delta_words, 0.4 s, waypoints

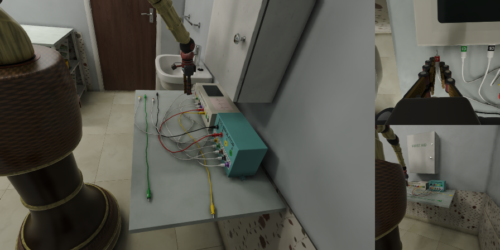R 65 539 1072, 13 99 4, 21 1 -98, 10. Base. Camera 604, 7 60 80, 99 -11 0

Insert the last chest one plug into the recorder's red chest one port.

R right 10 up 1 away 2 tipaway 0 close 10
